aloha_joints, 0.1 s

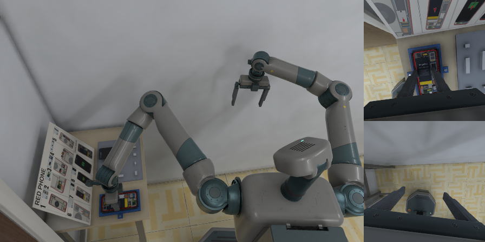R joints 107 10 -87 80 -75 98 -108, 618 23 289, 0 0 -100, 0 -100 0, 128. L joints 104 28 107 125 94 64 -52, 178 642 34, 0 0 -100, 98 18 0, 47. Torso joints 643. Base. Camera -321 378 1225, 65 -2 -76, 2 -100 4
[1.810, 0.492, 1.871, 2.180, 1.636, 1.112, -0.905, 0.37, 1.863, 0.179, -1.520, 1.402, -1.304, 1.716, -1.892, 1.00, 0.643, 0.000, 0.000, 0.000]

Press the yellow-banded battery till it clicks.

[1.813, 0.489, 1.867, 2.182, 1.633, 1.113, -0.904, 0.45, 1.863, 0.179, -1.521, 1.402, -1.305, 1.716, -1.892, 1.00, 0.643, 0.000, 0.000, 0.000]
